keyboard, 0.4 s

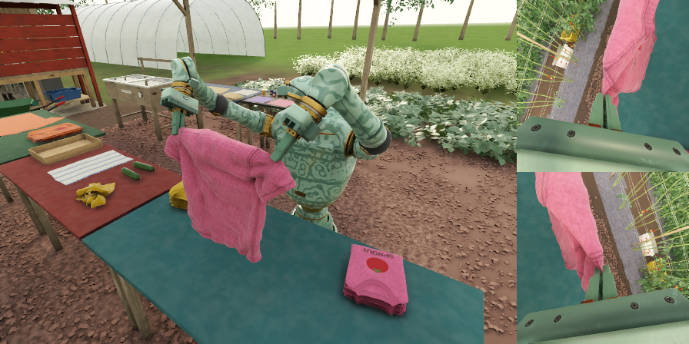R -258 284 795, -6 77 -63, -57 -55 -61, 3. L 40 279 591, -59 77 -25, 41 55 73, 2. Base. Camera 786, -1 48 88, 100 2 0

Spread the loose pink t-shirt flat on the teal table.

R> a6 f3 s9 k1 e1 j2 L> a8 f3 s9 k2 j1 x2
